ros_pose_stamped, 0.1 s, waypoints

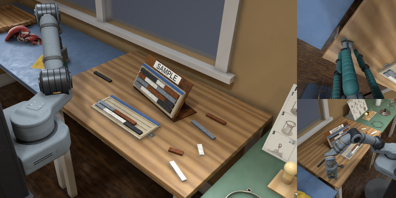R 420 434 19, 0 -1 -100, 99 -12 1, 53. Base. Camera -255 -853 875, 59 57 -57, 70 -71 1
pose: {position: {x: 0.4196, y: 0.4340, z: 0.0194}, orientation: {x: 0.750, y: 0.662, z: -0.002, w: 0.005}}
gripper: {position: 0.0534}
base: {forward: 0.0000, left: 0.0000, turn_left: 0.000}

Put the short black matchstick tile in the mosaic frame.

pose: {position: {x: 0.4197, y: 0.4339, z: 0.0195}, orientation: {x: 0.745, y: 0.667, z: 0.001, w: 0.008}}
gripper: {position: 0.0193}
base: {forward: 0.0000, left: 0.0004, turn_left: 0.000}
